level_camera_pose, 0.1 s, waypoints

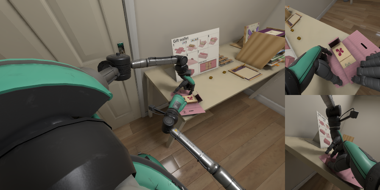R 163 475 372, 18 69 70, 57 -66 50, 7, tips 15 31 124, 16 62 125, 6 44 75, -9 40 66, -22 39 60. L 238 487 427, -24 95 -21, -97 -25 0, 67, tips 15 13 123, 15 -96 126, 7 -43 75, -10 -40 66, -21 -39 60. Base. Head 45 45. Camera 515, -5 75 66, 100 7 0
R541619343518569570557434550007t500500500i500500500m500500500r500500500l500500500 L559622357476595479403475500067t500500500i500500500m500500500r500500500l500500500 B500500500 E500500

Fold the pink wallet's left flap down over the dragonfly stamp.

R542619343518569570557435549008 L559623357474594479404474499066i500502500r500501500l501500500 E499500
